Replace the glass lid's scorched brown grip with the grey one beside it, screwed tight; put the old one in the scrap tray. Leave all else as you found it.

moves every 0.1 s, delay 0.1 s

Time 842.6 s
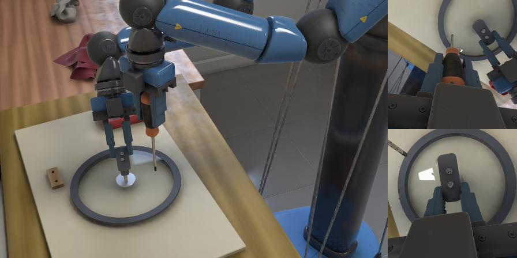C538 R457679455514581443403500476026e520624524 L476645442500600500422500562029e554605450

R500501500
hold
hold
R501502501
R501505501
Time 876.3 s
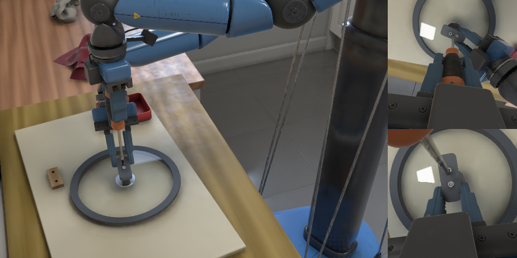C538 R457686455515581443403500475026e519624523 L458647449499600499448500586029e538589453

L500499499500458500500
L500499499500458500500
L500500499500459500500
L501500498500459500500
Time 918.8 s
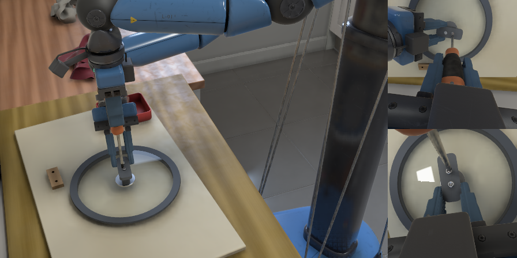C538 R457686455514581443403500475026e518624523 L458648448501600500524500403029e537586451

L502507500500495499500
L503503500
L503498500500495500500
L502497500500480499500
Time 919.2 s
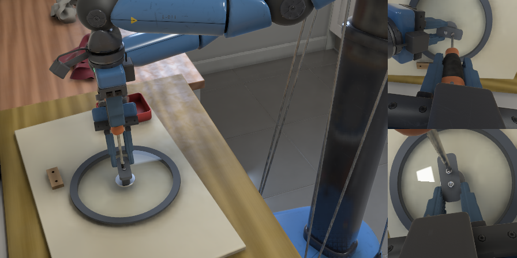C538 R457686455514581443403500475026e519624523 L458648448501600500529500404029e537587451

L500496501500464500500
L500498501500456500500
L500500501500455500500
L500500500500455500500
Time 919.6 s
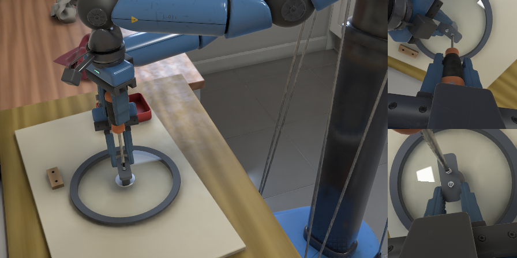C538 R457686455514581443403500475026e519624523 L458647448501600501575500434029e537587451

L500499500500454500500
L500499500500454500500
L501500500500454500500
L500500500500454500500
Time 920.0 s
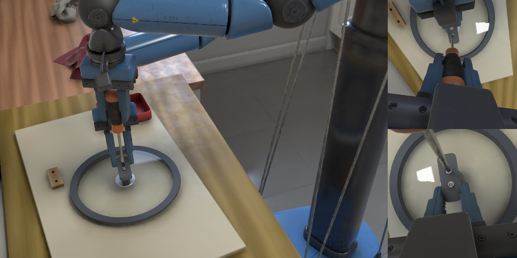C538 R457686455514581443403500475026e519624523 L458648448500600502600500497029e538588451

L500499500500458500500
L500499500500474500500
L501500500500491500500
hold
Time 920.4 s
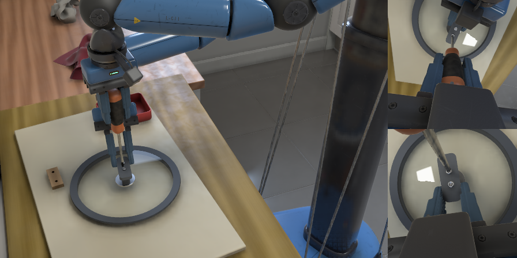C538 R457686455514581443403500475026e519624523 L458647448499600502590500545029e538589451

hold
L500501500
L501503500
L501505500
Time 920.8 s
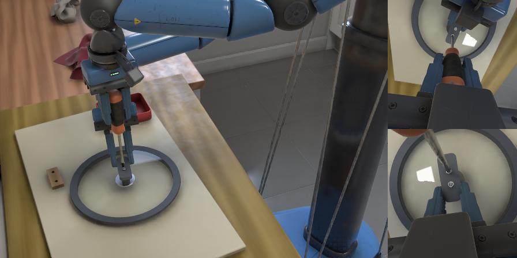C538 R457686455514581443403500475026e519624523 L458648448499600502589500545029e539589451

L500507500500503500500
L500505500500521500500
L500505500500541500500
L501505500501551500500
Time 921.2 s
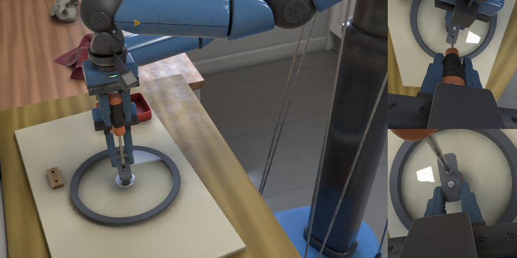C538 R457686455514581443403500475026e518624523 L458649448500600501597500524029e538588451

L501505500501549500500
L501505500500531500500
L501505501500512500500
hold
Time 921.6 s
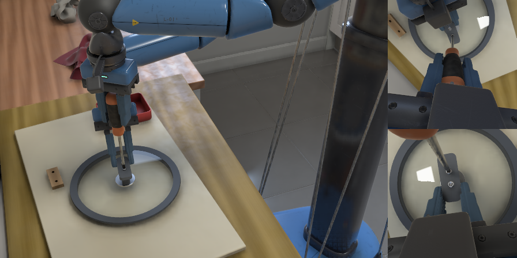C538 R457686455514581443403500475026e519624523 L458649448501600501595500470029e537587451

hold
L501505500501513500500
L501505500501524500500
L501505500500528500500
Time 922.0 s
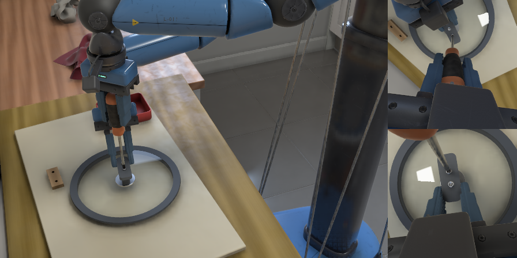C538 R457686455514581443403500475026e518624523 L458649448501600501591500459029e537587451

L501505500500527500500
L501505500500518500500
L501505500500508500500
hold
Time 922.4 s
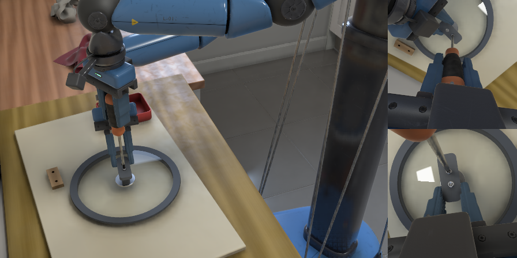C538 R457686455514581443403500475026e519624523 L458649448501600501575500434029e537587451

hold
L501505500500517500500
L502505500500531500500
L502505500500536500500
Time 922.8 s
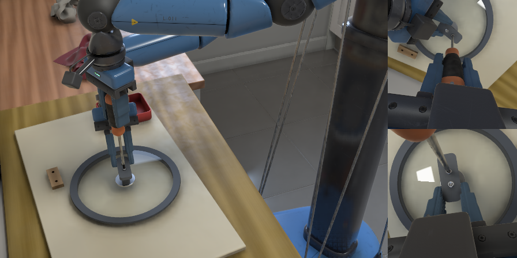C538 R457686455514581443403500476026e519624523 L458649448501600501564500423029e537587451

L501505500500534500500
L501505500500523500500
hold
hold
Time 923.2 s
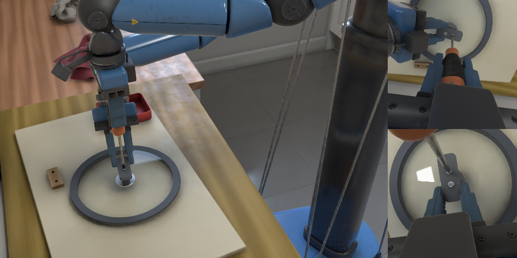C538 R457686455514581443403500476026e519624523 L458649448501600501533500406029e537587451

hold
R501500500500500500518 L501505500500497500500
L501504500500491500500
L501500500500492500500
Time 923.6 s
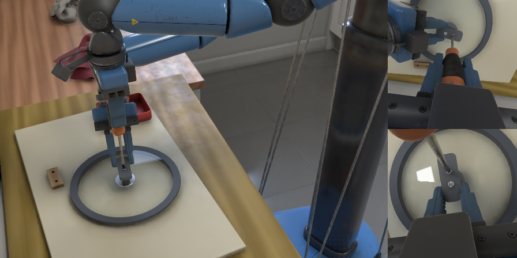C538 R457686455514581443403500476026e519624523 L458649448501600501536500407029e537587451

L502496499
L506492496504498502500
R500498501 L512491492508496504500
R499491506 L521496485513493508500
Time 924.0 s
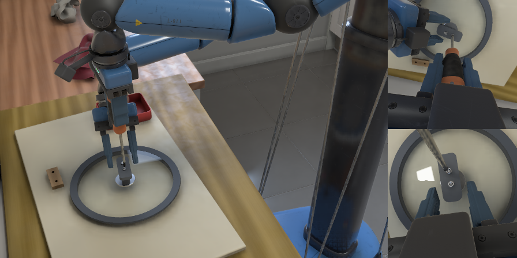C538 R457686455514581443403500476044e519624524 L460647447499600505542505410029e539590450

R499482511 L529500479518490512500
R503471507499497500500 L534502476521489513500
R510463499498492499500 L534501475521489514500
R517461486497488498500 L532500475521489514500
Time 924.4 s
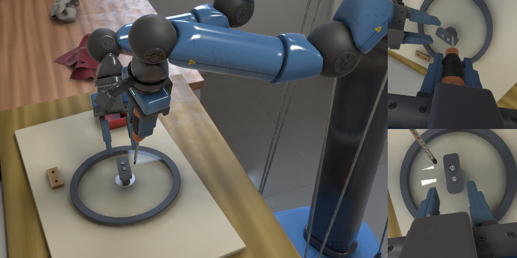C538 R457676458516580443404500472044e520624525 L473647438479593530551536422029e558607442

R523461475496484497500 L530500477520489513500
R525461470495482497500 L524500481516491510500
R526462470495482497500 L517500487511494507500
R526463471495483497500 L509500493506497504500
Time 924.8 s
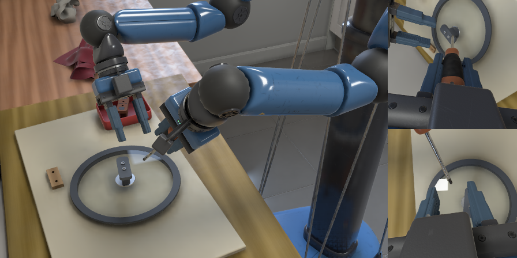C538 R468659447533576444413501450044e517623521 L485647429457577548552564444029e578618437

R524464472495484497500
R520470478496487498500
R514479485497491498500
R508489492499495499500
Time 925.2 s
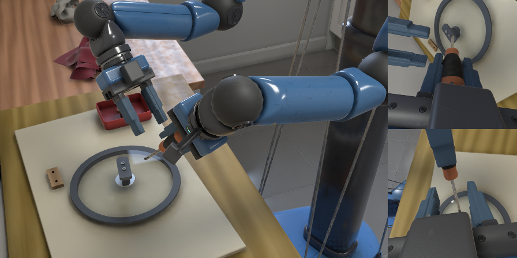C538 R477645437547572448426500433044e513621514 L486647428455574550552567447029e581619437

R503496497500498499500
hold
hold
hold
hold
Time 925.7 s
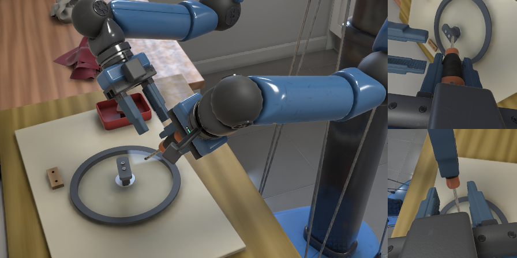C538 R479643435549571450428500431044e511620512 L486647428455574549552567447029e581619437

R504506496
R508511492
R510514490
R510514490
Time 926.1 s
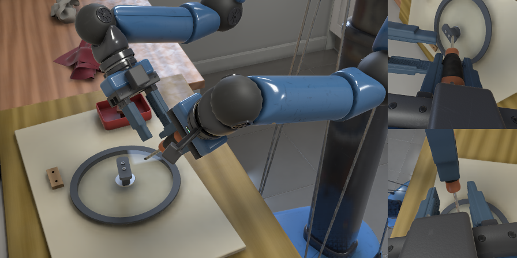C538 R481646433549571450428501431044e512620512 L486647428455574549552567447029e581619437

R510513490
R508511492
R505507496
hold
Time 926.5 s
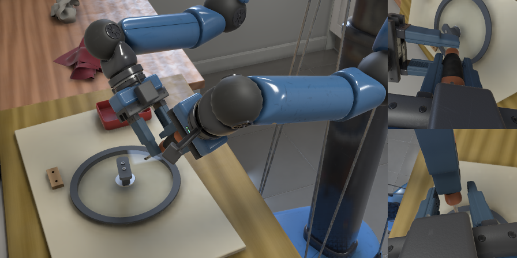C538 R485652429549571450428501431044e514621512 L486647428455574549552567447029e581619437

hold
hold
R500499500499500500460
R500499500500500500460
R500500500500500500460
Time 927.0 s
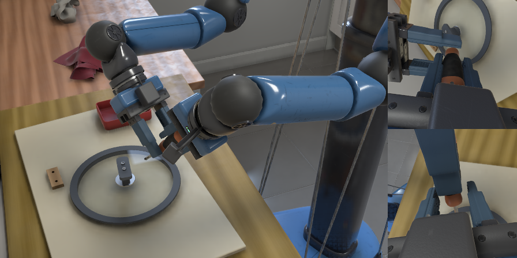C538 R485652429549571449428500431044e515621512 L486647428455574549552567447029e581619437

hold
R500500500500500500467
hold
hold
hold
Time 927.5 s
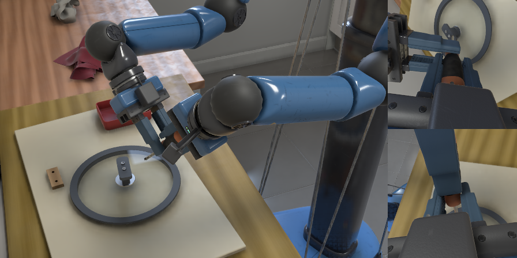C538 R485652429549571449428500430027e514621512 L486647428455574549552567447029e581619437

hold
hold
L500499500500500500531
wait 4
R501499501 L501500501
hold
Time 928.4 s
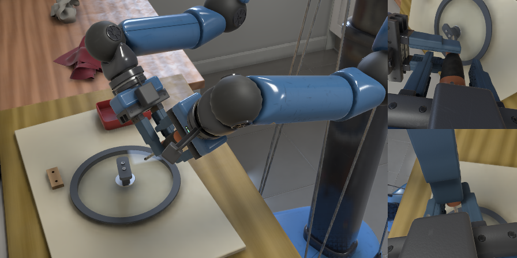C538 R485652429549571449428500431027e514621512 L486647427455574549552567447060e581619437

hold
R500499500
hold
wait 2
L503495497
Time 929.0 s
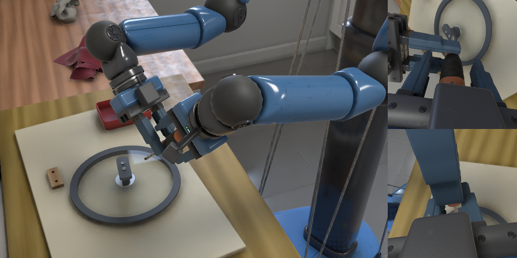C538 R485652429549571449428500431027e515621512 L486647428455574549552567447060e581619437

L508486491
L514476484
L520467478
L525469472
